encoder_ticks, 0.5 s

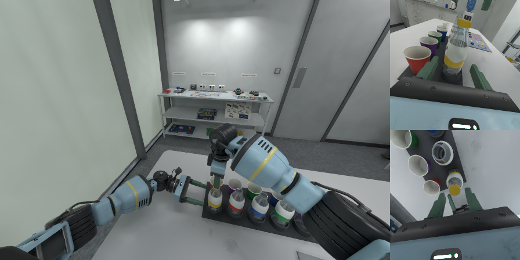R joints 94 0 -66 66 -116 105 155, 541 23 213, -1 -1 -100, -100 8 1, 47. L joints 63 30 -58 63 -42 60 -101, 541 84 98, 3 -98 -18, -100 -3 0, 76. Torso joints 455. Base. Camera 172 23 646, 84 22 -49, 25 -97 0
3116,2043,1300,2805,731,3243,3811,47,2761,2389,1394,2768,1575,2734,899,76,455,0,0,2048

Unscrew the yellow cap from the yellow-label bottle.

3090,2044,1283,2795,714,3211,3802,47,2770,2317,1372,2747,1543,2682,915,54,455,0,0,2048
